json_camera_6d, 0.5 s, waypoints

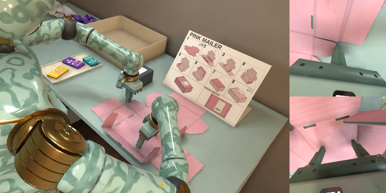R 9 167 944, -28 62 73, -68 40 -61, 84. L -75 14 1117, -11 77 63, -72 -50 48, 0. Base. Camera 733, 10 -78 -62
{"right": {"position": [0.009, 0.167, 0.944], "rotation": [0.674, 0.669, -0.312, -0.682, 0.402, -0.611], "gripper": 0.084}, "left": {"position": [-0.075, 0.014, 1.117], "rotation": [-0.685, 0.398, -0.611, -0.720, -0.501, 0.481], "gripper": 0.000}, "base": [0.000, 0.000, 0.000]}

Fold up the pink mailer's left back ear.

{"right": {"position": [0.007, 0.176, 0.951], "rotation": [0.673, 0.671, -0.312, -0.682, 0.400, -0.612], "gripper": 0.084}, "left": {"position": [-0.052, -0.004, 1.080], "rotation": [-0.685, 0.393, -0.613, -0.720, -0.493, 0.489], "gripper": 0.005}, "base": [0.000, 0.000, 0.000]}
